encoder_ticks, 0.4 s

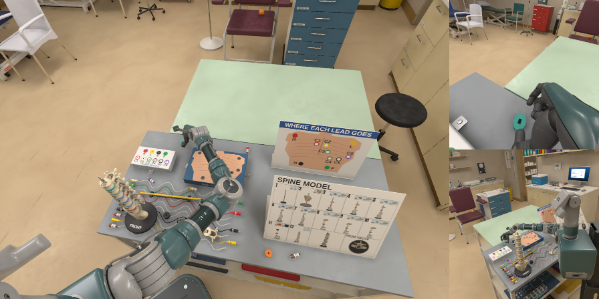R joints 33 62 -28 66 78 -43 27, 628 -490 33, 26 44 -86, 86 -52 0, 29, tips 16 16 107, 16 78 107, 6 43 74, -10 40 66, -21 39 59. Torso joints 646. Base. Camera -128 -298 969, 50 -29 -82, -56 -83 -5
2423,2754,1732,2803,2937,1563,2355,29,16,16,107,16,78,107,6,43,74,-10,40,66,-21,39,59,646,0,0,2048

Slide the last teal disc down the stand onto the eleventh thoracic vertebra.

2407,2721,1716,2791,2867,1612,2430,30,16,16,107,16,78,107,6,43,74,-10,40,66,-21,39,59,646,0,0,2048
